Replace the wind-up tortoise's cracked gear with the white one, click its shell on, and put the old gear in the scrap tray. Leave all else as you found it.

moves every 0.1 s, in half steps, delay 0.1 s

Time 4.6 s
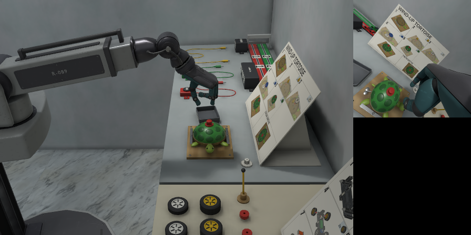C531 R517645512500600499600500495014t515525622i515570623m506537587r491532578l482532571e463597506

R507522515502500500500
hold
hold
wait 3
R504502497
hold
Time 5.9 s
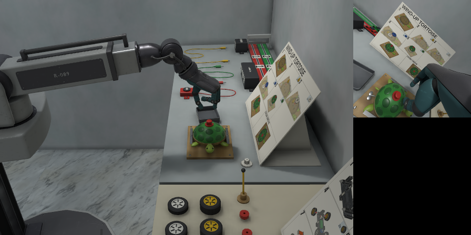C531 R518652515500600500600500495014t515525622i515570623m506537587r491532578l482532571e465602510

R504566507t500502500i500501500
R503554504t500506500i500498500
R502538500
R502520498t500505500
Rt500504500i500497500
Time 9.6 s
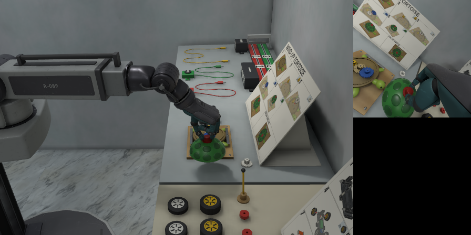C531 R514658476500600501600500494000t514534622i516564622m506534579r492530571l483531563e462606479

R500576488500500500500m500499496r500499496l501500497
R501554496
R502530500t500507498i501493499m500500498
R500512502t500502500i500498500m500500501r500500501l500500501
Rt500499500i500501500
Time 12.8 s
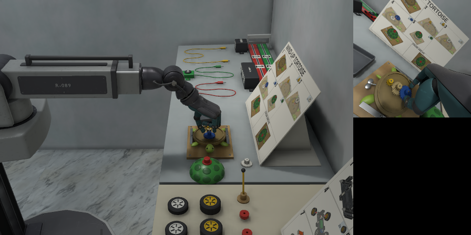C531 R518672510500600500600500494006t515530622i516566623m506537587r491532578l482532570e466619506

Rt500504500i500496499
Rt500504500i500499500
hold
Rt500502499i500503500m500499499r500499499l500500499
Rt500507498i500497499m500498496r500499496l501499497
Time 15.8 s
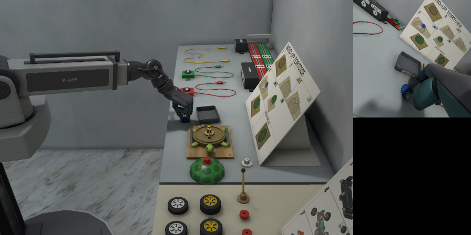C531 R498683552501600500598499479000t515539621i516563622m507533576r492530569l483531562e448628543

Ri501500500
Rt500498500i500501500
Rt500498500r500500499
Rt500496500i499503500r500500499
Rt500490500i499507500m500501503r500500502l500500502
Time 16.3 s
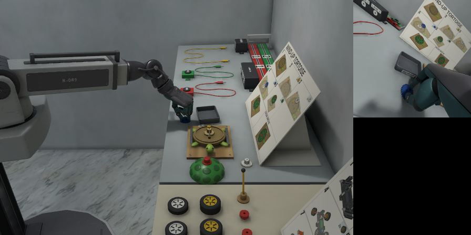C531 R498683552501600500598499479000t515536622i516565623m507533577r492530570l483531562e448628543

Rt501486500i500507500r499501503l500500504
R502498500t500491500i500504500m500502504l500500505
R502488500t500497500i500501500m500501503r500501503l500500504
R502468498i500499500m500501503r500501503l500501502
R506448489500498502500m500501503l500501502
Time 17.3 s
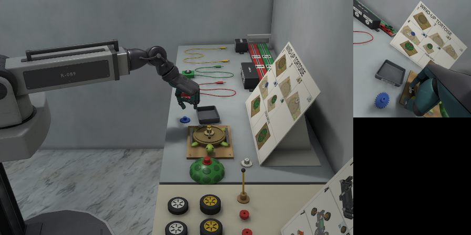C531 R504665540500600500599500485012t515526622i515569623m507537587r492531578l482532569e452615534

R547492411500490500500
R547496411498492500500
R540502424498494498500
R528514449500496498500
R515516472
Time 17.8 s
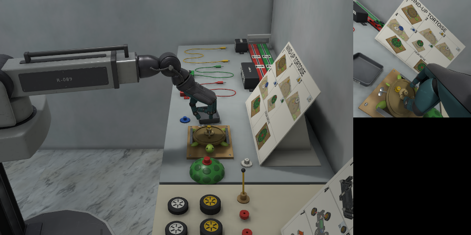C531 R516664518500600500600500494011t515526622i515569623m507537587r492531578l482532570e463613514

R506508491
R502504498
hold
hold
R505522505
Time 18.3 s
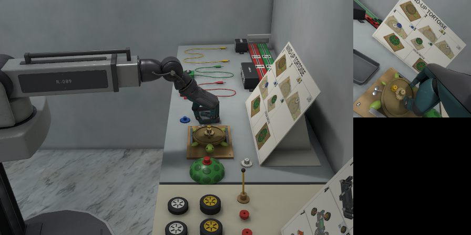C531 R518666516500600500600500494011t515526622i515569623m507537587r492531578l482532570e465615511

R510542508t500501500i500497499
R509546504t500504500i501493499
R504538501i500496499
R502520500t500504500i500498500
R500508498t499504500i500497500
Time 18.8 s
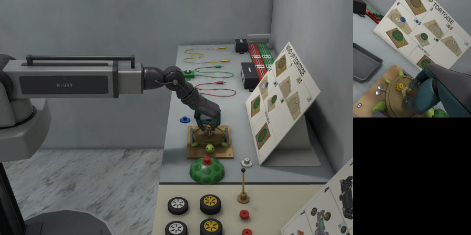C531 R519675517500600500600500494006t515529622i516564622m507537587r492531578l482532570e466622512

Rt500504500i500500501
Rt500502500i500503500
Rt500503499i500498500m500499498r500500498l501500499
Rt501506498i501494499m500498496r500499496l501499496
Rm500498496r500499496
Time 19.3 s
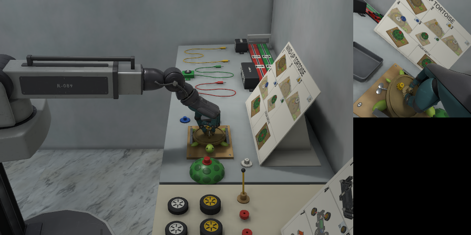C531 R519675517500600500600500494001t515534621i516564622m507536586r492531577l482532569e466622512

R502498500i501494499m500498496r500499496l501499496
Rm500498496r500499496l501499496
R500490500t500505499m500498496r500499496
R500478500m500499496r500499496l501500497
R500472500r500500496
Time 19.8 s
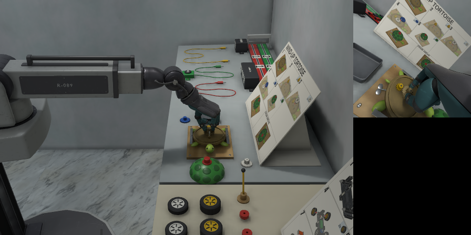C531 R519674517500600500600500494000t515535621i516563622m507533579r492529571l483531563e466622512

R500470500
R507468505m500500498r500500497
R517472515
R533484530
R551504551
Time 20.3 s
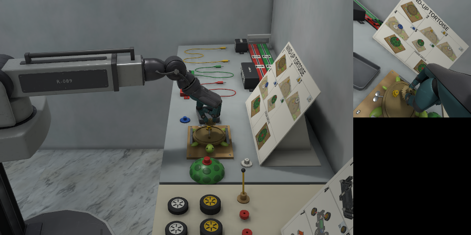C531 R522666521500600500600500494000t515535622i516562622m507533576r492529568l483531561e469615515

R567522566
R572532571
R572534571
R570536571
R562540563t501506498i500496499
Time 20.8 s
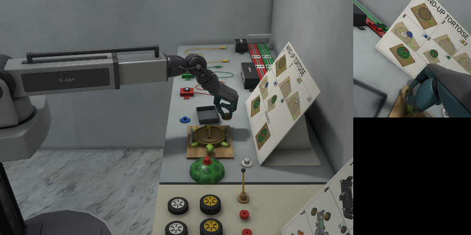C531 R538673538500600500600500494000t515535622i516562622m507533576r492529568l483531561e485619528

R548544545
R530540528
R513530512
R502516502t501503499i500498500r500500499
Rt500501500i500499500r500500499
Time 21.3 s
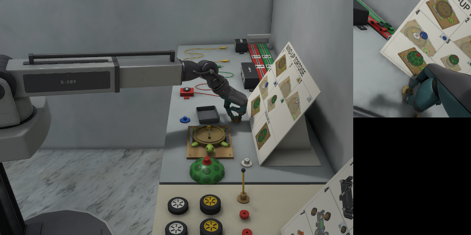C531 R547683547500600500600500494000t515535622i516562622m507533576r492529568l483531561e496629538

Rt500499500i500501500r499500500
R502498498r499500500
Rt500499500i500501500r500500499
Rt500499500i500501500r500500499
Rt500496500i499505501
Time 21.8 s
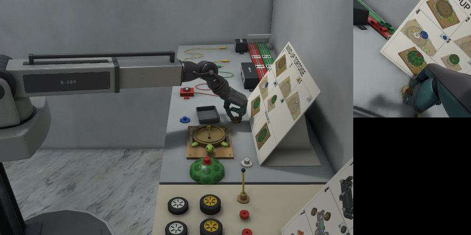C531 R547683547500600500600500494000t515533622i516564622m507533576r492529569l483531561e496629538

Rt500492500i499507501m500501503r500501503l500500502
Rm500502505r499502505l499501505
R500498500m500502505
R500482498t500498500i500501500m500502504r500501503l500501504
R500462492m500501503r500501503
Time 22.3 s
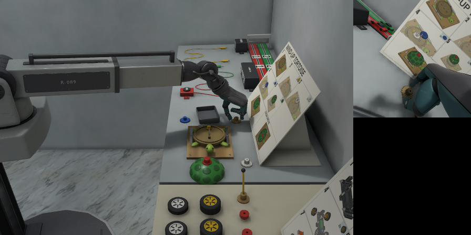C531 R547682547500600500600500494012t515525622i515571623m507535581r491531574l482532565e495629538

R501452465500502500500m500501503r500500502l500501502
R499452435500506500500t500501500i500498500r500500502l500501502
R497464415500508500500m499501502l500501502
R496474403500512500500i500499500m499500503r500500501l500500503
R497484396500514500500r500500501
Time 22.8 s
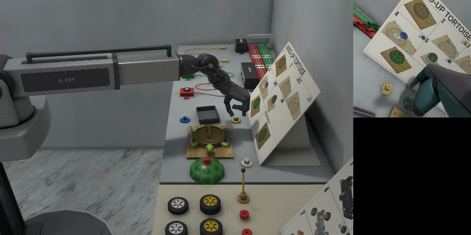C531 R547671533501600500599499489012t515526622i515569623m506536585r492531577l482533568e494620529

R497486396500514500500l500500501
R495486399500516500500l500500501
R497486396498516500500
R497488398498516500500
R497490398500514500500
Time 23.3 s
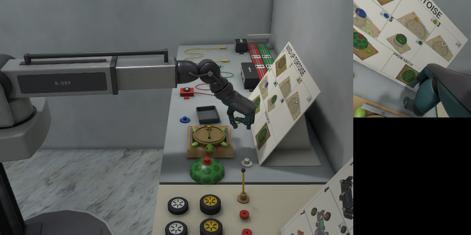C531 R546667504501600500597499475012t515526622i515569623m506536587r492531578l482532570e493616508

R496490401500512500500
R497492409498512500500
R498502431
R499512455498504500500
R499512478
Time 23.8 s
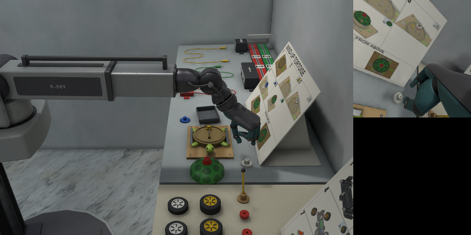C531 R545666482500600500594500466012t515526622i515569623m506536587r492531578l482532570e493614490

hold
hold
hold
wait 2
R502500502
hold
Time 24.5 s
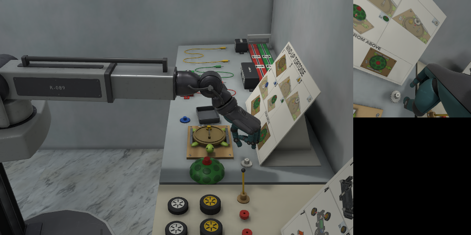C531 R545667480500600500594499466012t515526622i515569623m506536587r492531578l482532570e493616488

hold
R500500500
hold
R500504500
R503524504
R504548507
R504558507
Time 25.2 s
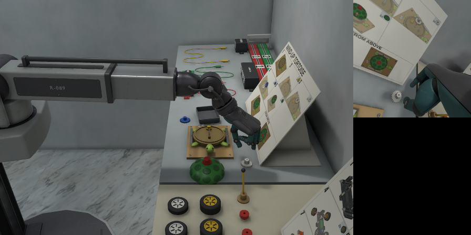C531 R545669480501600500594499466012t515526622i515569623m506536587r492531578l482532570e493618488

R503556504
R502534502
hold
R500502500
hold
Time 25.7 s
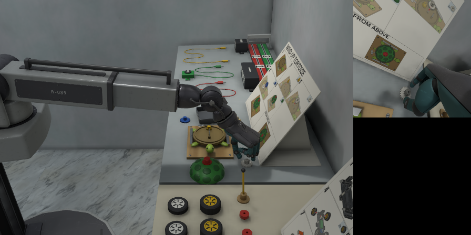C531 R546680481500600500594499466012t515526622i515569623m506536587r492531578l482532570e494627489

hold
hold
R502510498t500503500i500495499
R502518498t500505500i501493499
R502514498i501495499
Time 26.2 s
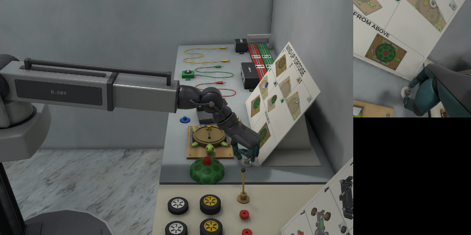C531 R546682481500600500594499466008t515527622i515566623m506536587r492531578l482532570e494628489

Rt500504500i500500501
Rt500504500
Rt500504500
Ri500498500
Ri501496499
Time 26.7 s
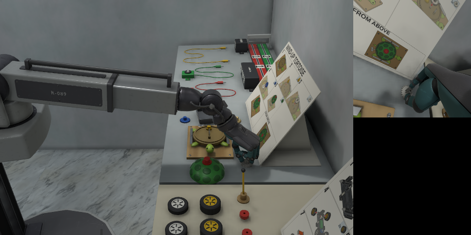C531 R546683481500600500594499466001t515534622i516565623m506536587r492531578l482532570e494629489

Rt500504499i500495499m500500499r500500499l501500499
Rt500505498i500496499m501499496r500499496l501499497
R500494502i500498500m501498496l501499496
R495480507m500498496r500499496l501499496
R487468517500498500500t501503499i501496499m500499496r500499496l501500497
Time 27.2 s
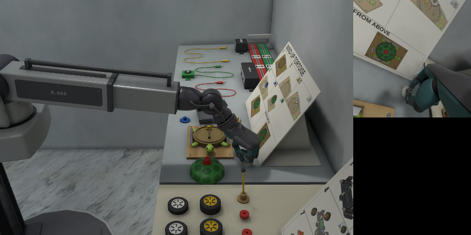C531 R546682481501600500594499466000t515535621i516564622m507535583r492531575l482531567e494629489

R471462539500494502500i501495499r500499496
R457462560500490502500m500500497r500499496l501500499
R447464572500486500500
R444464577502484500500t500504499i500495499m500499498r500500497l501500499
R444464577502484500500t500505499m500499498
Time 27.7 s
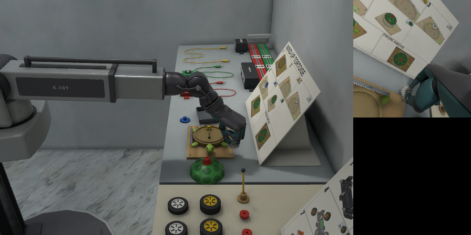C531 R535671495501600499596499474000t515535621i516563622m506534579r492529571l483531563e484620498

R446466576500484502500m500499497r500500497l501500499
R448474574500484502500
R449488570500486502500r500500497
R463508550502492502500
R481522526502496500500
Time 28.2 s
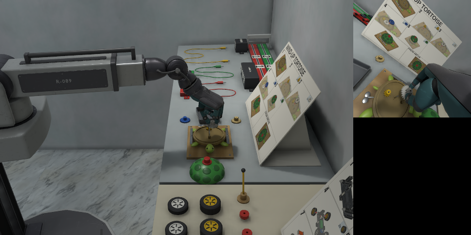C531 R520666516500600499599500487000t515535622i516563622m506533576r492530569l483531561e467614513

R494518509
R500506502500498502500
hold
hold
hold
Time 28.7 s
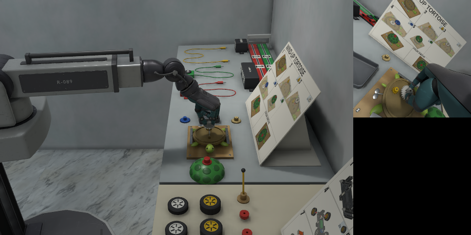C531 R519668517500600500599500489000t515535622i516563622m506533576r492530569l483531561e466616513

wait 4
R502506498
R502508498
R502508500
R502508500
R502508500
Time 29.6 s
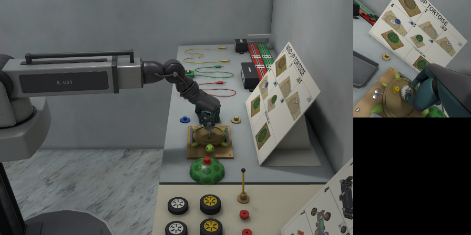C531 R519669517500600500599500489000t515535622i516563622m506533576r492530569l483531561e466617513

R500508498
hold
R502502500
hold
hold
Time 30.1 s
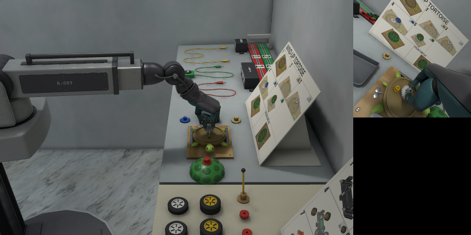C531 R519671517500600500599500489000t515535622i516563622m506533576r492530569l483531561e466618513

R500506500500500498500
R500512500
R500514500
R502514498
R502514498
